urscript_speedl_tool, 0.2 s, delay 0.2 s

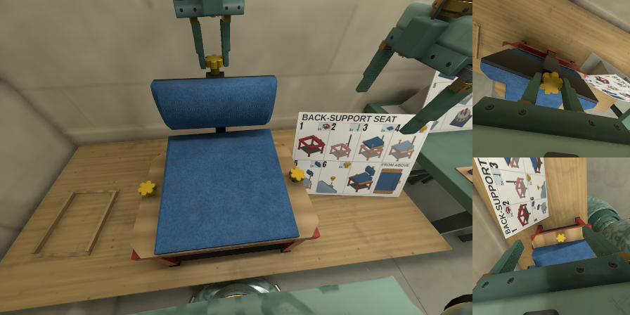R 259 159 247, -1 100 2, 12 2 -99, 110. L -46 134 365, 0 100 1, 97 0 26, 37. Base. Camera 569, 0 78 62, 100 0 0

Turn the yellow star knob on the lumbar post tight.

speedl(in_tool([0.000, 0.000, 0.000, 0.00, 0.00, 0.00]), a=5) # right
rq_move(0) # right
speedl(in_tool([-0.001, 0.000, 0.000, 0.01, -0.02, -0.01]), a=5) # left
rq_move(134) # left
set_base([0.000, 0.000, 0.00])
